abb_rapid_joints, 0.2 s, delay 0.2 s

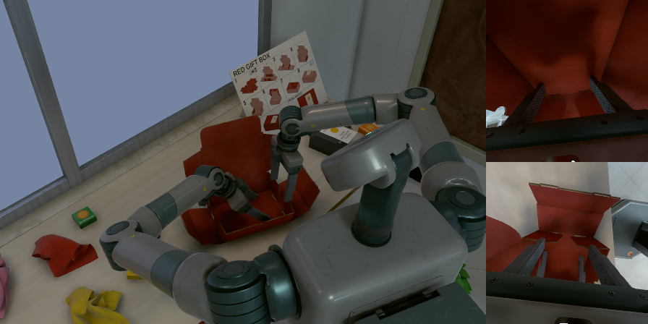R joints 84 31 -99 97 -94 75 -23, 608 -116 90, -1 8 -100, -100 0 1, 93. L joints 60 26 -81 88 -93 51 -39, 609 -46 19, 0 -64 -77, 100 0 0, 95. Torso joints 795. Base. Camera -373 414 1233, 68 -28 -68, -38 -93 0
T_ROB_R: MoveAbsJ [84.2,30.6,-98.8,97.0,-93.9,74.9,-23.0], vmax, fine, tool0;
T_ROB_R: g_MoveTo 93.2;
T_ROB_L: MoveAbsJ [60.4,25.7,-81.2,87.5,-92.7,50.7,-38.7], vmax, fine, tool0;
T_ROB_L: g_MoveTo 94.9;
Set_torso [794.9];
Set_base [0.0,0.0,0.0];

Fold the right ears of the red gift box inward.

T_ROB_R: MoveAbsJ [82.9,30.5,-99.2,96.2,-94.8,73.5,-23.1], vmax, fine, tool0;
T_ROB_R: g_MoveTo 76.4;
T_ROB_L: MoveAbsJ [59.9,25.1,-81.9,86.4,-93.4,50.7,-38.9], vmax, fine, tool0;
T_ROB_L: g_MoveTo 95.8;
Set_torso [793.3];
Set_base [0.0,0.1,0.0];
